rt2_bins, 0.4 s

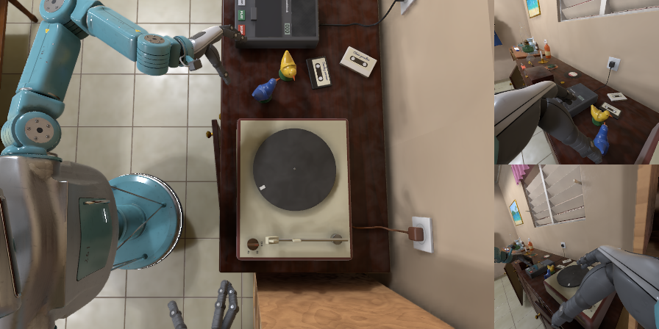R 459 -108 338, -17 79 -59, 93 33 17, 96, tips 15 -12 123, 21 106 124, 4 106 125. L 538 439 211, 62 -24 -74, -34 -94 2, 96, tips 15 12 123, 21 -106 124, 4 -106 125. Camera 558 76 1015, 1 11 -99, 100 -3 0

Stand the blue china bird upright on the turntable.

0 128 128 128 128 128 128 0 128 128 128 128 128 128 128 128 128 146 116 87 123 101 156 0 128 128 128 128 128 128 128 128 128
